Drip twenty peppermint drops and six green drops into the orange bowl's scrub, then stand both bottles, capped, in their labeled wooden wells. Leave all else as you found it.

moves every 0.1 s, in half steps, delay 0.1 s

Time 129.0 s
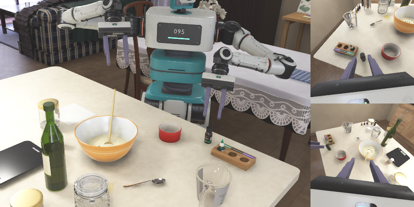C526 R469623585515571431402500479061e402602673 L562666560480571432404500528044e647634622

hold
L497512488500500500495
L493526477
L490532470
L489532468
L491530471
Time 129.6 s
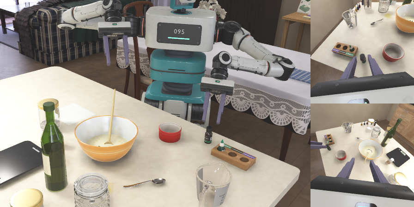C526 R469623585515571431402500479061e402602673 L560670556480571432404500528044e645636621

L493524477
L497514486
hold
hold
L500498500500500500495
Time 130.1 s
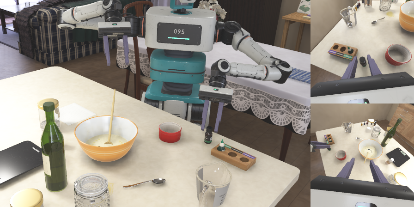C526 R469623585515571431402500479061e402602673 L559675551480571432404500528039e642639621

hold
L500500500
hold
hold
L500500500500500500495
hold
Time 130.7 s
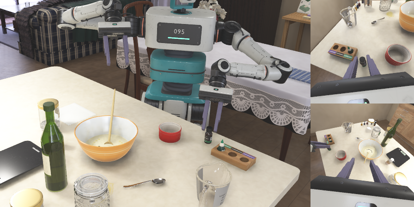C526 R469623585515571431402500479061e402602673 L559675551480571432404500528029e642639621

L500500500500500500495
hold
L500500500500500500495
hold
L500500500500500500495
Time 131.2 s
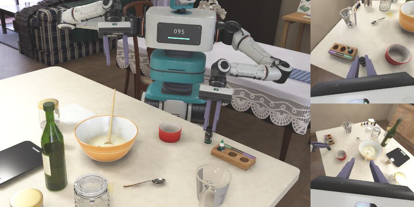C526 R469623585515571431402500479061e402602673 L559675551480571432404500528022e642639621

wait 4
L500480500
L504458499
L519438494500492500500
L539428489500482500500
L560436483500472500500
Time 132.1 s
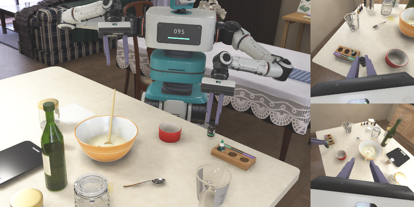C526 R469623585515571431402500479061e402602673 L562665550483571431403500524022e643636619

L574452479500464500500
L564466481500470500500
L542478487499480498500
L521490494499490498500
L506496498500496500500
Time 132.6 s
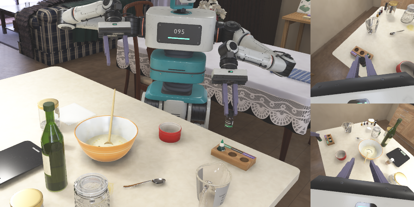C526 R469623585515571431402500479061e402602673 L577655546500571429400500500022e644630618

hold
hold
hold
L501498480
L501494459
L501488433
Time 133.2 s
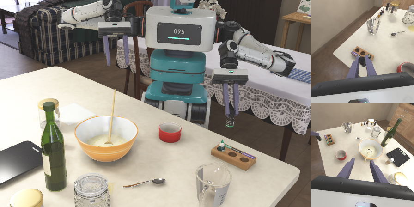C526 R469623585515571431402500479061e402602673 L577654544501571430400500499022e643630618

L499486416
L500496418
L501510433
R500500500 L501528459
L500542483
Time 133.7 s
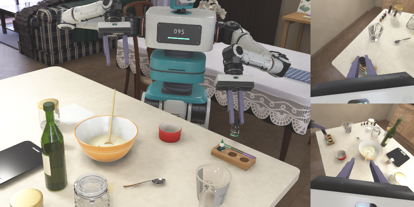C526 R469623585515571431402500479061e402602673 L577654524501572430400500499022e636629612

L500550494
L501552497
L500546500
L501536502
L501520502
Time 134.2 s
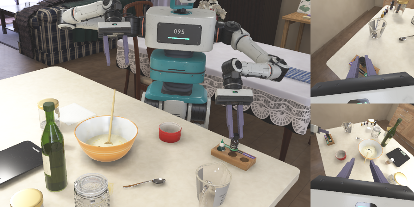C526 R469623585515571431402500479061e402602673 L577666522501571430400500499022e635634614

hold
hold
L500500500
L500504500
L500508500
L500510500
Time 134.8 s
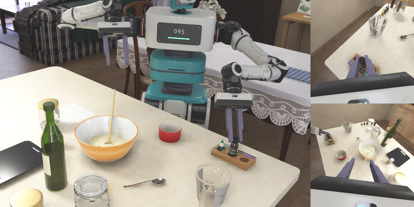C526 R469623585515571431402500479061e402602673 L577669522501571430400500499022e636636614

L500512500
L500512500
L500510500
L500510500
L500510500
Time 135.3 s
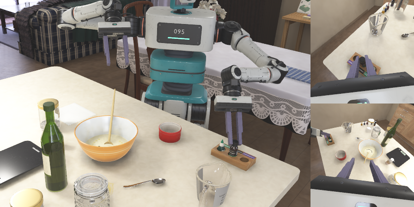C526 R469623585515571431402500479061e402602673 L577672522500571430400500499022e636637615

hold
hold
L500502500500500500513
hold
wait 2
L499498503
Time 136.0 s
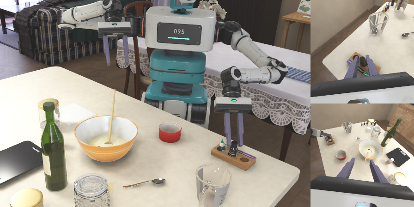C526 R469623585515571431402500479061e402602673 L577674522501571430400500499035e636637615

L499486513
L500472528500500500525e515486505
L500454543500504500500e525476507
L497440557500508500500
L492430561500520500500
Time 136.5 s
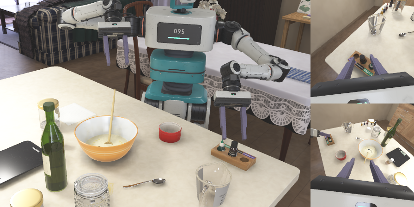C526 R469623585515571431402500479061e402602673 L577668528500571429400500500060e639635616

L488424563500530500500
L487422563502536499500
L487422563502538499500
L485426560500538500500
L487434555500534500500
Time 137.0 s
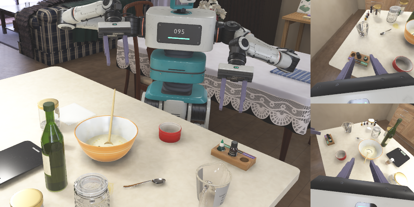C526 R469623585515571431402500479061e402602673 L575649544483571431403500524060e650626623

L489450543503526501500
L491466527503518501500
L496482512
L500494504500502500500
hold
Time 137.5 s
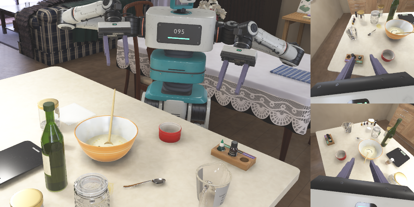C526 R469623585515571431402500479061e402602673 L572635555467571438411500546060e654621627

hold
hold
hold
hold
hold
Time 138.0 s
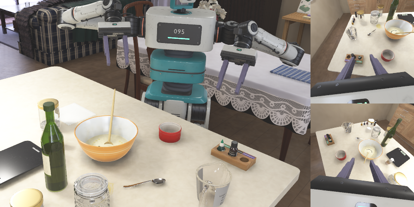C526 R469623585515571431402500479061e402602673 L572635555467571438412500547060e655621627

hold
hold
hold
hold
hold
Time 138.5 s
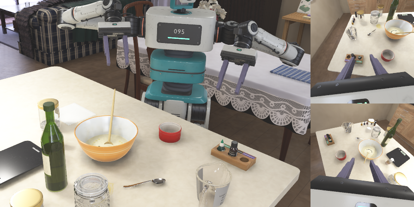C526 R469623585515571431402500479061e402602673 L572635555467571438412500547060e655621627

done
